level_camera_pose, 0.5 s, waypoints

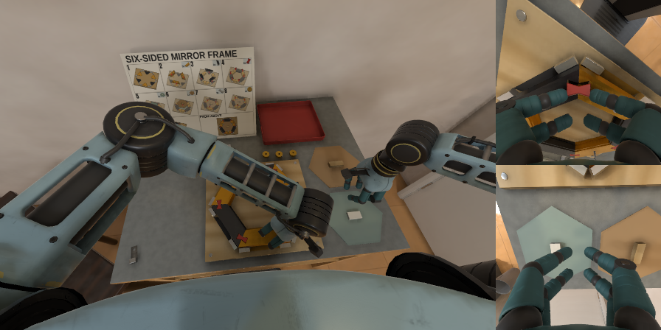R 310 507 228, 0 100 0, -9 0 100, 16, tips 19 -16 131, 19 16 131, -19 16 131, -19 -16 131. L 88 552 138, -11 99 14, -79 0 -61, 23, tips 19 20 109, 19 -20 109, -19 -15 106, -19 15 107. Base. Head -5 58. Camera 587, 0 85 53, 100 0 0
R577627307500600500491500600016t500500500i500500500m500500500r500500500 L522638285489599514421500439023t500500500i500500500m500500500r500500500 B500500500 E500500

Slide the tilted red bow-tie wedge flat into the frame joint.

L525637289489598514421500439008t500497499i500506498
